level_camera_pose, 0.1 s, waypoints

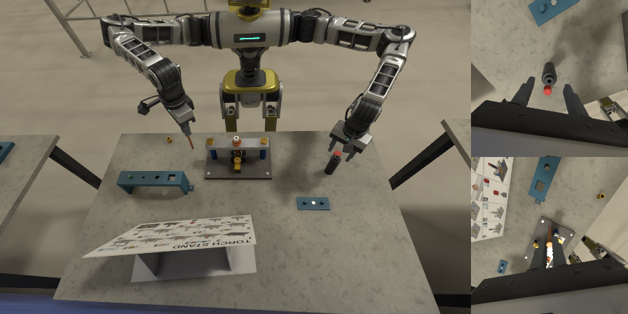R -196 521 446, -1 100 0, -60 0 80, 12. L 332 662 428, 0 100 0, -74 0 68, 57. Base. Camera 800, -6 84 54, 100 7 0
R451630361499600500440500580012 L583665357500600500426500568057 B500500500

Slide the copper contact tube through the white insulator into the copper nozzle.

R473631369500600500419500559000 L583665357500600500427500568057
